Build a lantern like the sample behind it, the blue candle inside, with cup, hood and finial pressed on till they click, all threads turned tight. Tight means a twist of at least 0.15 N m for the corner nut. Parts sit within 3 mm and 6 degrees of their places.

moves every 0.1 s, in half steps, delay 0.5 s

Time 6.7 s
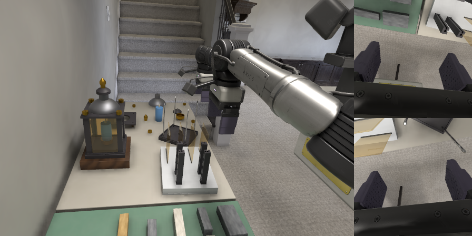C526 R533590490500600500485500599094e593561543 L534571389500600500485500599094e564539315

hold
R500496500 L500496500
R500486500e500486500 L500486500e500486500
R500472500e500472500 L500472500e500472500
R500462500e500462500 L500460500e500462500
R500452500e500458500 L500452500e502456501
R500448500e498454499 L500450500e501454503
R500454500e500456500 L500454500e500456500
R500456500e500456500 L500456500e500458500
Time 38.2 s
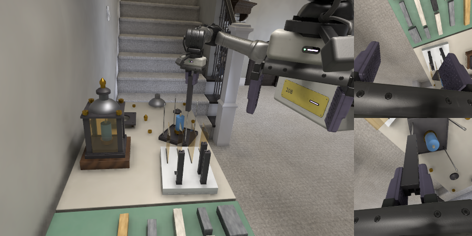C526 R520575490500600500410500543020e545531568 L543535325500600500409500542094e617516305

R500538500
R500560500
R500572500
R500578500
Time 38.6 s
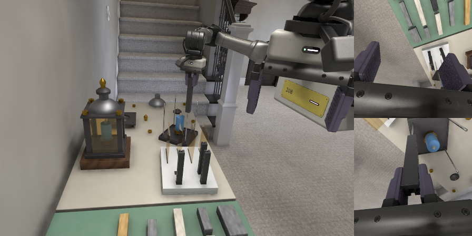C526 R520576490500600500410500543020e545531568 L543535325500600500409500542094e617516305

R501578498e493524495
R501578498e492524492
R500578500e491528491
R499570502e492528492
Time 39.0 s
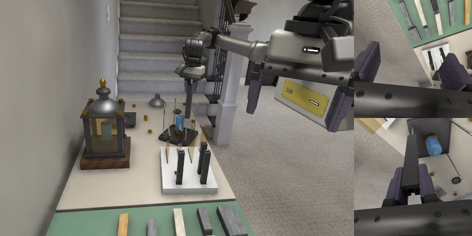C526 R520588490500600500410500543020e544536568 L543535325500600500409500542094e617516305

R498560499
R500544500
R500524500
R500516500
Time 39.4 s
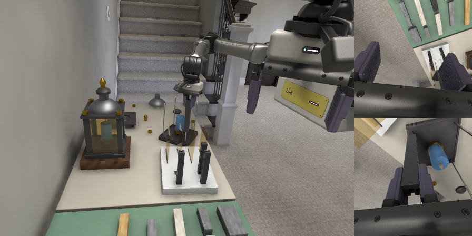C526 R520605490501600500410500543020e542542566 L543535325500600500409500542094e617517305

R500514500
R500508500
hold
hold
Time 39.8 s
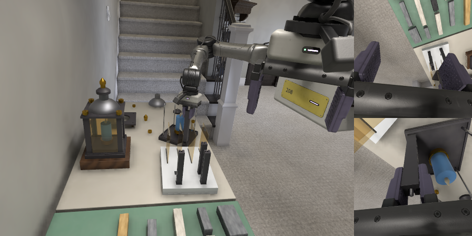C526 R520615490500600500410500543020e541546565 L543535325500600500409500542094e617516305

R500502500502500501514
hold
hold
hold
hold
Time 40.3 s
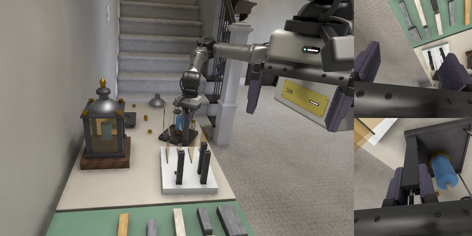C526 R520617490500600500410500543020e541547565 L543535325500600500409500542094e617516305

hold
hold
hold
R500476500
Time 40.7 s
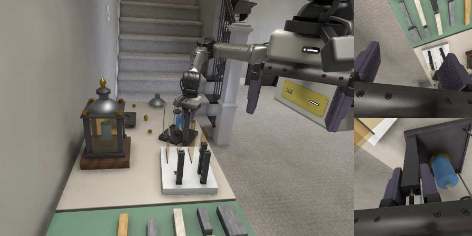C526 R520617490500600501410500543034e541547565 L543535325500600500409500542094e617516305

R500448500500500500506
R499424497
R502414486500496500500e499462497 Le500498500
R509424456498488499500e478462471
R516444424501480498500
R520480400500474500500
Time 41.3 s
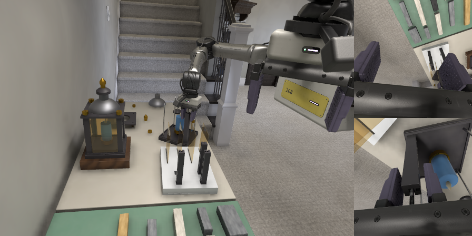C526 R520614490500600501410500543034e542545565 L543535325500600500409500542094e617516305

R521510389500470500500
R523526390498470499500e442508393
R523528390498470499500e450508390
R523530390498470499500
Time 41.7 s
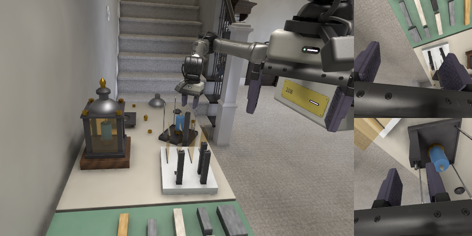C526 R521597483500600500407500537040e537538560 L543535325500600500409500542094e617516305

R523530394500472500500
R521524404499476502500
R516522420497478501500
R511514441498484499500
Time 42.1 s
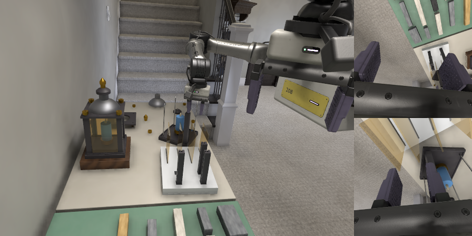C526 R526599460500600500401500516040e525539537 L543535325500600500409500542094e617516305

R507510464500490500500
R503504484
hold
hold
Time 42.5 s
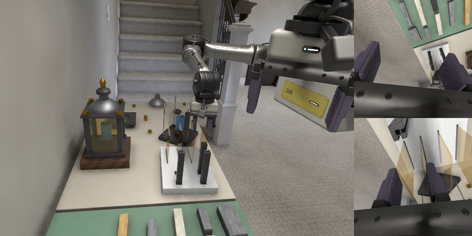C526 R530605438500600500400500496040e519543516 L543535324500600500409500542094e617517305

R500516500500500500497e500504500
R500534500500500500494e500512496
R500544500
R502546501500500500494
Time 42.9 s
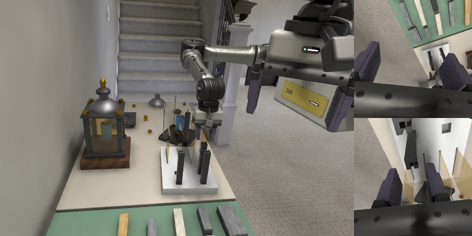C526 R532607431500600500401500490040e519544510 L543535325500600500409500542094e617517305

R500540500
R500534500
R500518500
hold
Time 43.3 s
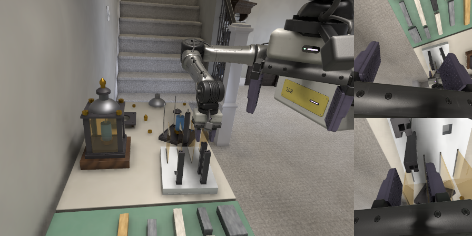C526 R531612431500600500401500490034e519547509 L543535324500600500409500542094e617516305

R500500500
R500500500500500500479
hold
hold
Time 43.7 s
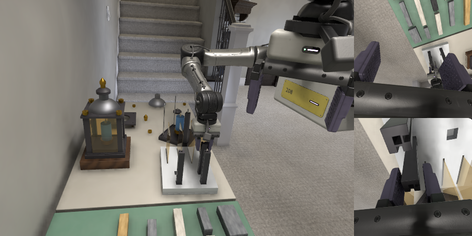C526 R532619431500600500401500490031e519551509 L543535325500600500409500542094e617516305

hold
hold
hold
hold
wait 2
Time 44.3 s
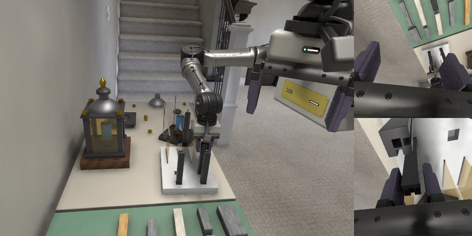C526 R532620431500600500401500490024e519551509 L543535325500600500409500542094e617516305

hold
R500474500
R500446500
R498422499
R498408499e500442509
R499390502e502432510
R499376506e505428518
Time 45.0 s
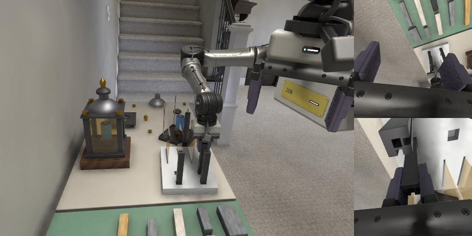C526 R532619431500600500401500490020e519550509 L543535325500600500409500542094e617516305

R500376524500494500500e510432531
R500384544500484500500e515436550
R499408576500474500500e522456580
R498432602500466500500e529476607
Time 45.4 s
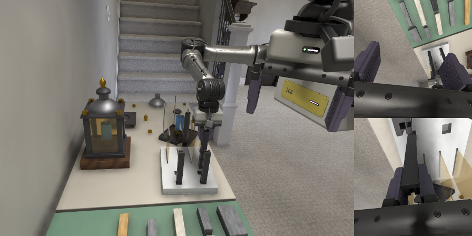C526 R532601431500600500401500490020e519538511 L543535325500600500409500542094e617516305

R499460620501460498500e538494622
R500478627501458498500e547508626
R500486629500458500500e558518626
R500490629502456501500e569520627
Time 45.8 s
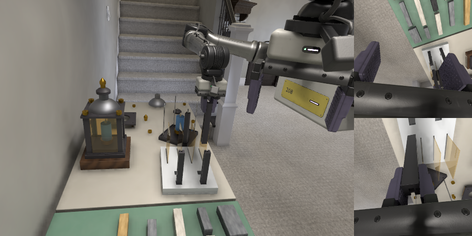C526 R532576438500600500402500482020e522526522 L543535325500600500409500542094e617516305

R500490629502456501500e578526620
R499488631500456500500e591524615
R499490631501456498500
R501490632503456499500
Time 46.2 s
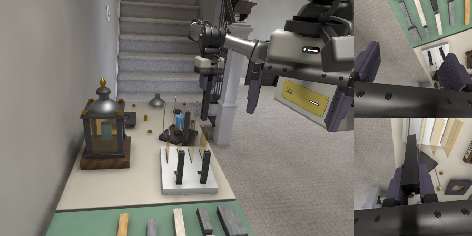C526 R532567464500600499411500454020e532526549 L543535325500600500409500542094e617516305

R500490627502458501500
R499494616500462500500
R498518578500474500500
R498538539502488501500
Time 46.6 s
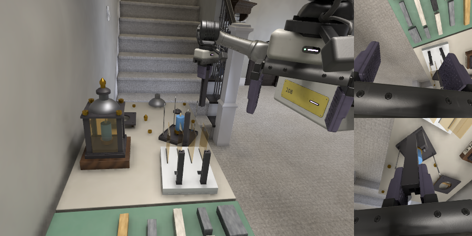C526 R531565492500600499431499428020e551532574 L543535325500600500409500542094e617516305

R500532511
hold
R497500501
hold
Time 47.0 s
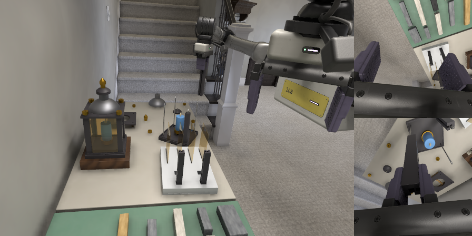C526 R532563517500600499454499411020e570538588 L543535325500600500409500542094e617516305

R497502497
R491508485
R485514476
R488516482
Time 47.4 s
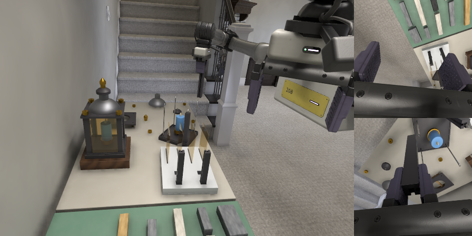C526 R532568520500600500457500410020e572539588 L543535325500600500409500542094e617516305

R497518492
R501516498
R500514500
R499514502
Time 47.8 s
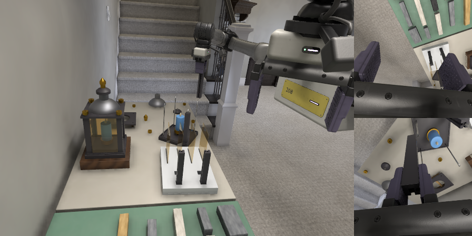C526 R530570518500600500457500410020e569539587 L543535325500600500409500542094e617516305

R499512502
R500506500
R500506500
hold
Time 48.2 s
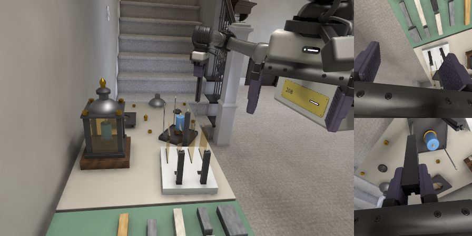C526 R529573516500600500457500410020e568540586 L543535325500600500409500542094e617516305

hold
R501500498
R501494498
hold
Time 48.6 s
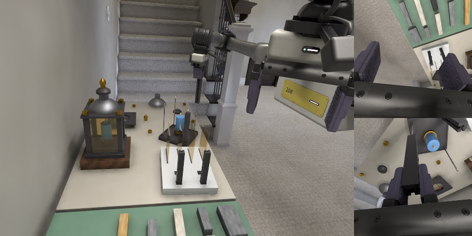C526 R529575516500600500457500410020e569540587 L543535325500600500409500542094e617516305

R500498500
R500504500
R500508500
R500506500
hold
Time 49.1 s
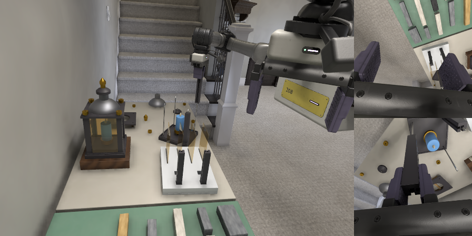C526 R529574516500600500457500410020e568540587 L543535325500600500409500542094e617516305

hold
R500518500
R500540500
R500560500
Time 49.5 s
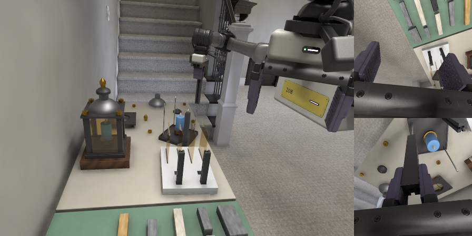C526 R529575516500600500457500410020e569540587 L543535325500600500409500542094e617516305

R500572500
R500578500
R502578501
R502578501
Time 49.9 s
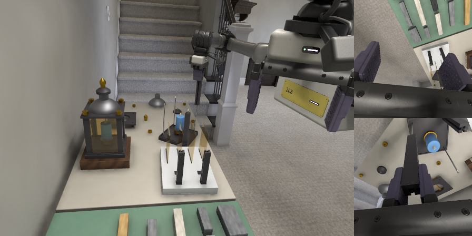C526 R529580516500600500457500410020e569541587 L543535325500600500409500542094e617516305

R500578500e492510499
R500570500500498500500e491508496
R499560502e490510493
R499542502
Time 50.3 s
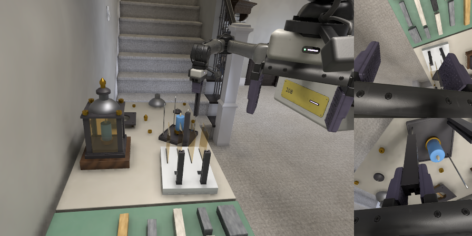C526 R529596516500600500457500410020e569545587 L543535325500600500409500542094e617516305

R500526500
R500518500
R500514500
R500506500
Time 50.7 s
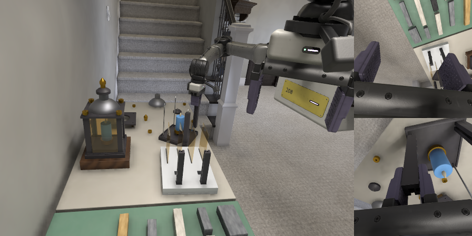C526 R529612516500600500458500409020e567547586 L543535325500600500409500542094e617516305

hold
hold
R500502500500500500514
hold
